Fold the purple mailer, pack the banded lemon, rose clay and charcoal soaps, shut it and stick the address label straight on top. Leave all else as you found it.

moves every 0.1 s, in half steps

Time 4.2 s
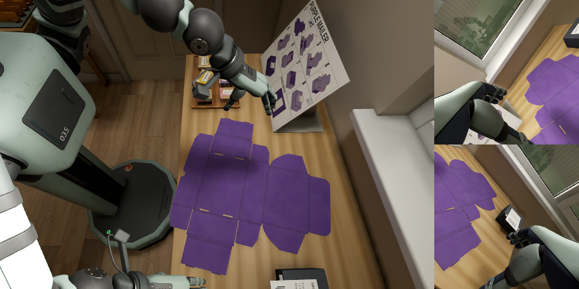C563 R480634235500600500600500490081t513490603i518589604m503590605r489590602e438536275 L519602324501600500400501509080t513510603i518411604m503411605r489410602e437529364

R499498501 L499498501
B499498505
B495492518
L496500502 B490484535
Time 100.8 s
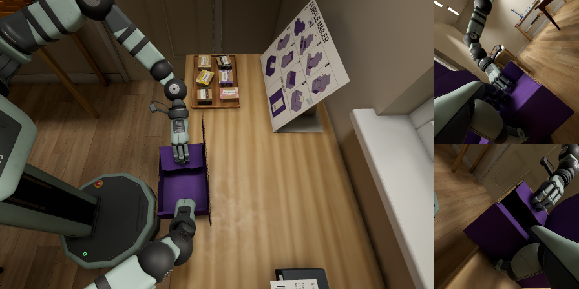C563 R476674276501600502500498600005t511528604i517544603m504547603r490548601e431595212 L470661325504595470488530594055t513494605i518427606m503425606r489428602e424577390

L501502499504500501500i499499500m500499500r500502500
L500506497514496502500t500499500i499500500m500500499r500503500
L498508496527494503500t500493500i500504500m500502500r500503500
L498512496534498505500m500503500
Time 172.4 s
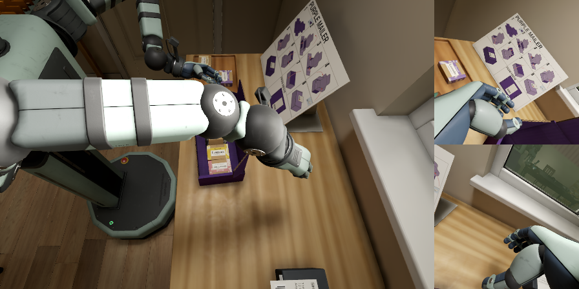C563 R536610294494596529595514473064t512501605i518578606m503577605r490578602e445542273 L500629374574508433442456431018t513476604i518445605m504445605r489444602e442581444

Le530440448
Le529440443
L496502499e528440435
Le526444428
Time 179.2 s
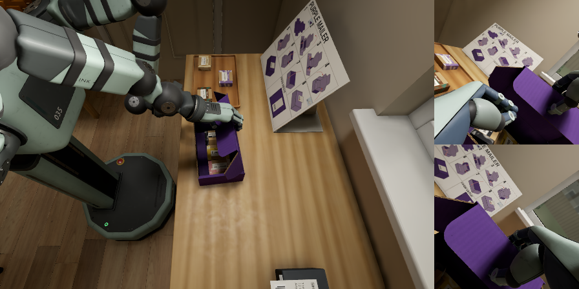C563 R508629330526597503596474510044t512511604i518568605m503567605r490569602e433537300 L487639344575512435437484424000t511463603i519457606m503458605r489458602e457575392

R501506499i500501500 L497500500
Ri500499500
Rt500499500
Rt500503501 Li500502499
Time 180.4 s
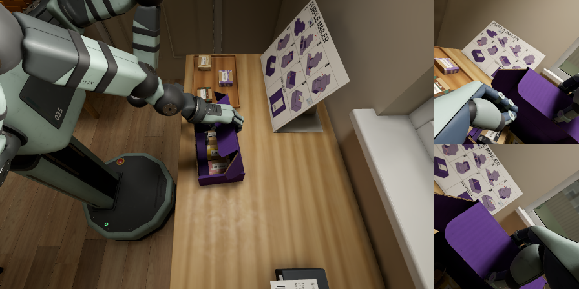C563 R508630330526597503596474510046t513507605i518565605m503566605r490565602e433538300 L488640349571521433435484426000t511463603i519457605m503458605r489458602e455571399

R494494500t500498500i500503500m500503501r500504500 L504496551515512517500t499506501i500497500m500496500r500496500
R496494499t500498500i500503500m500503500r500504500 L502498535510510512500t499508501i500496500m500495500r500494500
Ri500502500 L501498520506506508500i500496500r500496500
R499498499 L499500507504506507500t500503500i499497500
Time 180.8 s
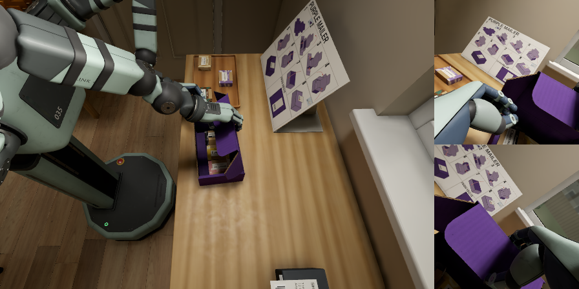C563 R507629330526597503596474510051t512505604i518569605m503569606r490569603e432537299 L489639357564532431432483429003t510469604i519454605m503453605r490453602e450572419

R499498499 L493504490500510508500t501500500i499499500e461600606
Rt500499500 L497500497502508507500e437622614
R499498499t501497500i500502500m500502500r500502500 L506494525507504501500t501501501i500499500m500499500r500498500e418622607
R499496499 L508492527508504500500t501501501e426598573
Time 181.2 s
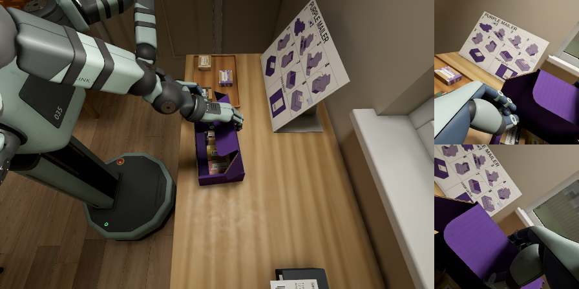C563 R507629330526597503596474510053t512504604i518569605m503570605r490570603e432537299 L489640359560537429429482431005t511470604i518452605m503452605r490452602e438594441

Rm500501500 L502494516506504503500r500499500e445580541
R497496497 L506494522507502504500t501499500e454564523
R498498496 L506496525509502505500t501499500e478536512
R499496499 L505498524509502505500e494512503
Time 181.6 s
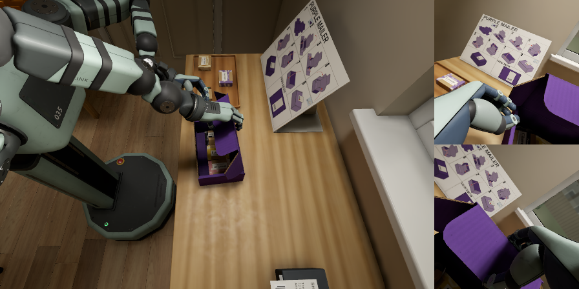C563 R507628330526597503596474510056t513502604i518571605m503571605r489571603e432537299 L490640364557543430428483432006t512470604i518452605m503452605r490451602e429608448

L505496515507504504500
R499498499 L502500513507504504500
R499496499 L502498513507504504500
R497494497t500499500i500502500m500502500r500501500 L503496514509504505500t500502500i500498500m500498500r500498500
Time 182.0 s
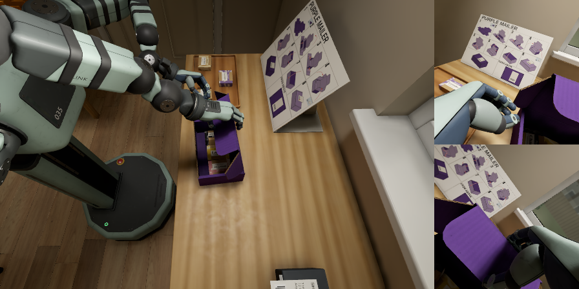C563 R507627330526597503596474510056t513502604i518571605m503571605r489571603e431536299 L491640367553548430427484433005t512470604i518452605m503452605r490451602e428606449

R497490497 L508496521514510511500
R497484497t500498500i500502500m500502500r500502500 L511494527523514516500
R499480499t500498500i500502500m500502500r500502500 L512488528527516518500t500502500i500498500m500498500r500498500
R499476499t501497500i500503500m500503500r500503500 L512480525529516516500
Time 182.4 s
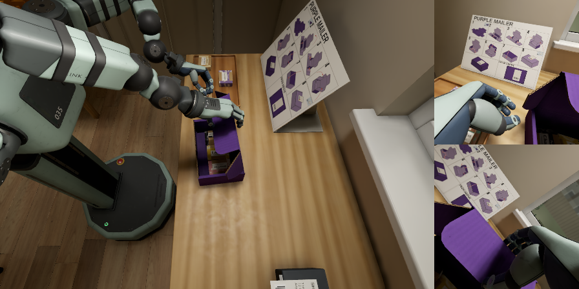C563 R507624330526597503596474510060t512500604i518573605m503573605r489573603e430535298 L493639373542562434423486438010t512472604i518449605m503450605r489449602e429599449

R501468499i500504500m500504500r500504500 L512474522532516516500t500504500i500496500m500496500r500496500
R504460498t501498500i500504500m500504500r500504500 L512468519532516516500t501502500i500498500m500498500r500498500
R507456498 L513462518532518516500t501504500i500496500m500496500r500496500e523444481
R507460498500498500500t500498500i500502500m500503500r500503500 L515458517532518516500t500502500i500499500m500499500r500499500e518434481
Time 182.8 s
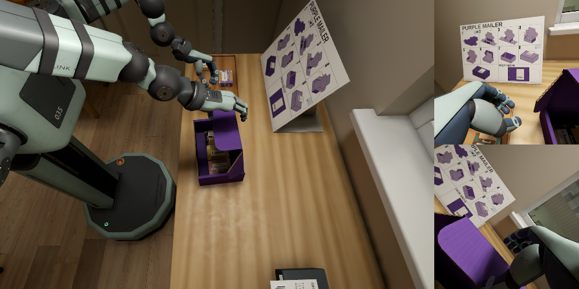C563 R508617330526597503596474510067t513497604i518577605m503577605r489577603e427532296 L495633378526580445417489445016t513475604i518446605m503446605r489446602e433589446

R508466497t500499500 L515456517532518513500t500505500i500496500m500496500r500496500e515432478
R507474493499496501500i500502500m500502500r500503500 L513454512532518513500t500502500i500498500m500498500r500499500e515434473
R504478490499492501500t500501500 L513452510530518512500t500504500i500495500m500495500r500496500e513436468
R504480484499486501500t499500500i500503500m500502500r500502500 L513452510529518510500t500501500i500499500m500499500r500499500e510440469
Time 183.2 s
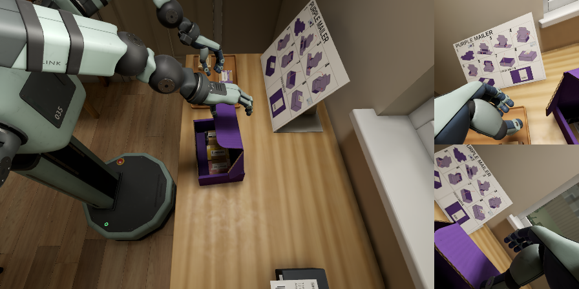C563 R510611330525597503596475514070t513497604i518579605m503580605r489580603e425530293 L498624382512592462411492454023t513479604i518443605m503443605r489443602e436575441

R504484481497482503500t499501500 L512456508527520509500t500504500i500496500m500496500r500495500e508446469
R502486480496480504500t500499500i500502500m500502500r500502500 L513458504526522508500t500502500i500499500m500499500r500498500e505448469
R502488477496478504500t500499500m501502500 L513466504524522506500t500505500i500496500m500496500r500495500e503454470
R502488474496474504500i499501500r500502499 L513470504521522504500t500502500i500499500m500499500r500499500e501458473
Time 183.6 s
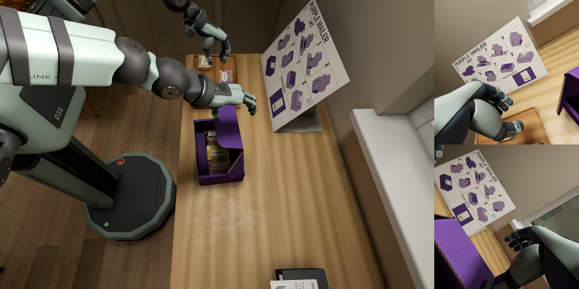C563 R511608326522598503594478528073t513496604i518582605m503582606r489582603e425529286 L501616384501598479406494467029t512482604i518440605m503440605r489439602e437564434

R502490474495472506500t500499500i499502500m500502500 L513478501517522502500t500504500i500496500m500496500r500496500e497466480
R502490474493472504500t500499500r500502500 L511484497513522501500t500501500i500499500m500499500r500499500e495472485
R502492474493472504500t500499500i500501500m500502500 L510492495511524500500t500504500i500496500m500495500r500496500e494480489
R502494474495472506500t500499500i500501500 L510496495510526498500t500501500i500499500m500499500r500499500e496486493
